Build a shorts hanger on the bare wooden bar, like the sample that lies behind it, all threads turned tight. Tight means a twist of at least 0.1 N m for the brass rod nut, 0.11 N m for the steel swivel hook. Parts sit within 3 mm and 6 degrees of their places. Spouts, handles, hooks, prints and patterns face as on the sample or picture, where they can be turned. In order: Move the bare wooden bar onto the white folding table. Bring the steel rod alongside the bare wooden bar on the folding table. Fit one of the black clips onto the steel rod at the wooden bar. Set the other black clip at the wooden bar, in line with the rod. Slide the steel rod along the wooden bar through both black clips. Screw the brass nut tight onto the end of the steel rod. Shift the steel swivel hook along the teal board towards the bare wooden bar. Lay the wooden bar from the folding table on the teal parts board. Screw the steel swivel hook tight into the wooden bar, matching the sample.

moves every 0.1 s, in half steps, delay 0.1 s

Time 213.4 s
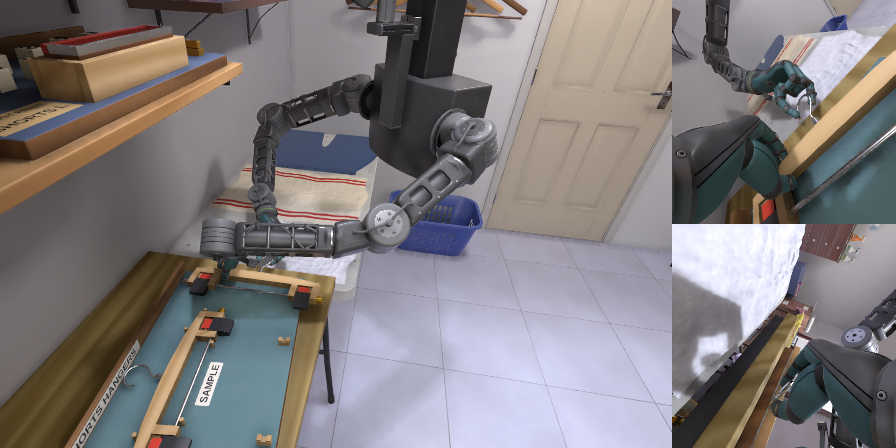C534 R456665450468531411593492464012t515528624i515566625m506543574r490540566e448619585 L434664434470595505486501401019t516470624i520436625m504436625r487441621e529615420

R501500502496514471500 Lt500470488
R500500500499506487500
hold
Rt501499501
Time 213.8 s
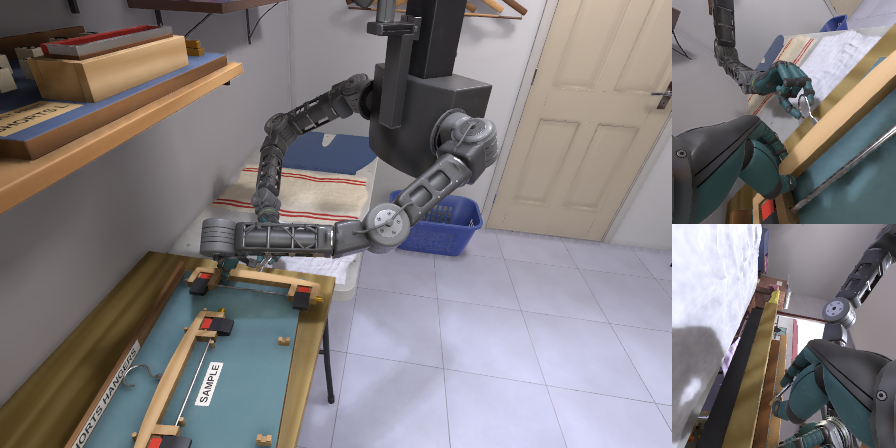C534 R456665450467535413586474457012t515528624i515566625m506543574r490540566e451623587 L434664434470595505486501401019t515470624i520436625m504436625r487441621e529615420

hold
Re492488497
Re488480492
Rt500501499e485474491
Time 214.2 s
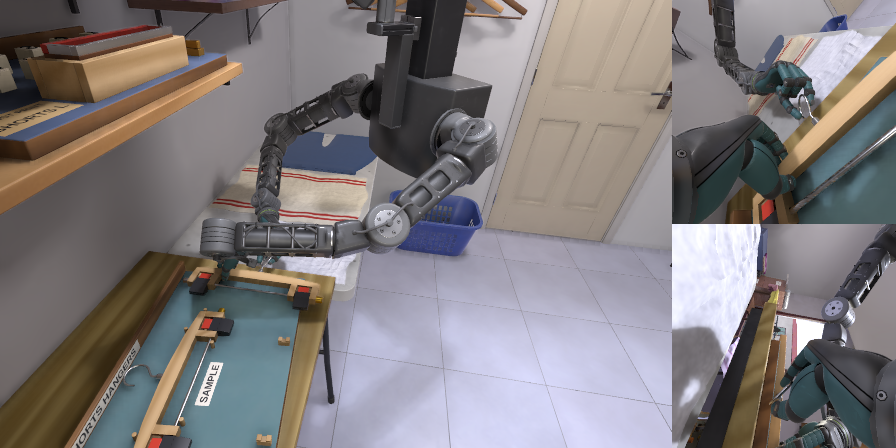C534 R457665450467535412586474457013t515527625i515566625m506543574r490540566e450621586 L434664434470595505486501401019t515470624i520436625m504436625r487441621e529616420

Re487476491
Re486474489
Re486474489
R500498500e485472487
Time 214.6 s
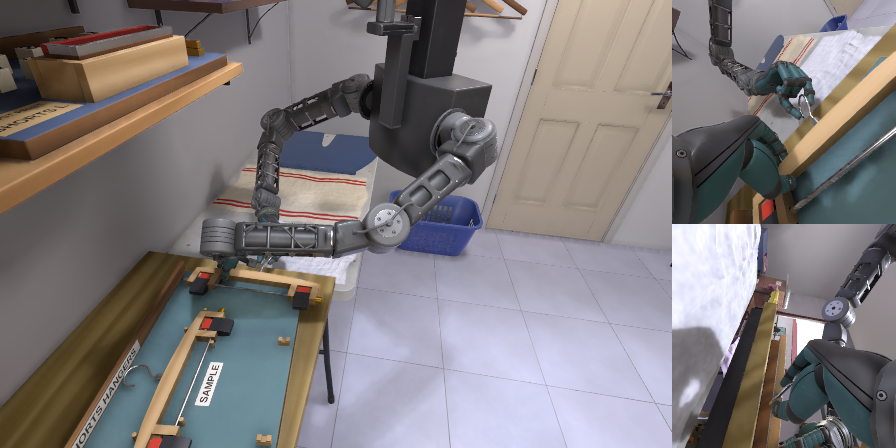C534 R457665450467535412586474457012t515528624i515566625m506543574r490540566e447616584 L434664434470595505486501401019t515470624i520436625m504436625r487441621e529615420

R501500502499498503500e486472489
R502498508500492520500
R503498516503484540500
R503496525508472565500
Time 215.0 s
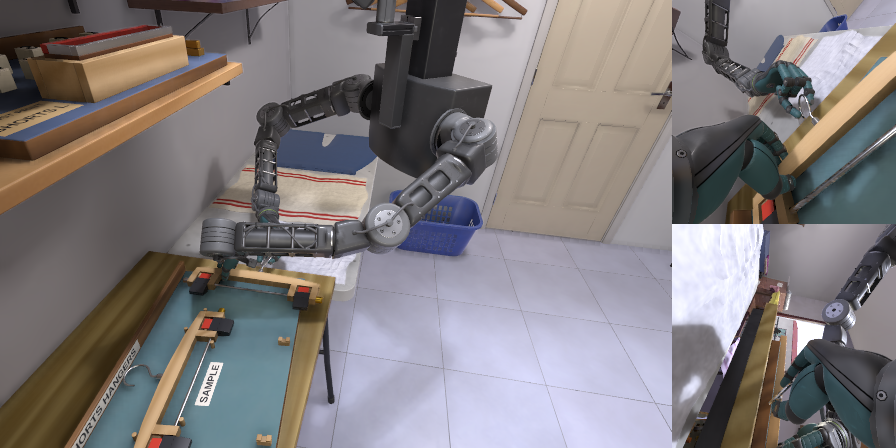C534 R457665450467533412588478459012t515528624i515566625m506543574r490540566e445612582 L434664434470595505486501401019t515470624i520436625m504436625r487441621e529616420

R502494528512462578500
R500490529515454586500
R502490528519452586500
R501490526524454586500
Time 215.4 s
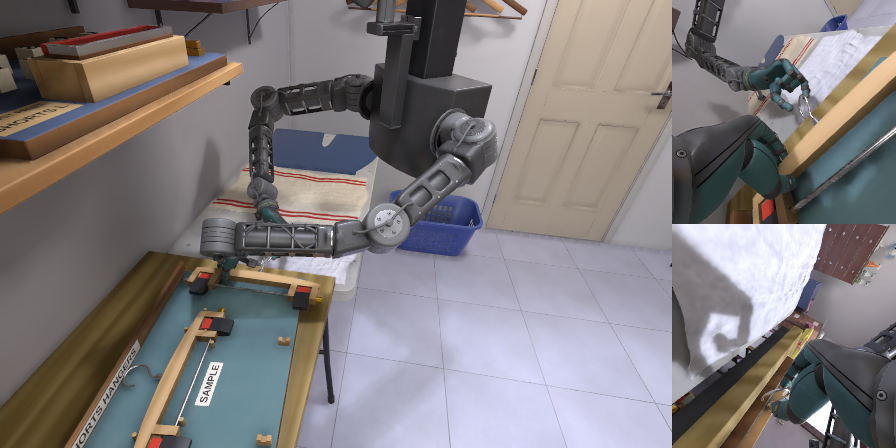C534 R458663455475524406594528482012t515528624i515566625m506543574r490540566e440595580 L434664434470595505486501401019t515470624i520436625m504436625r487441621e529615420

R501490522525460583500
R500492513520472563500 Lt499470488
R500498504514484540500
R503500501508492523500
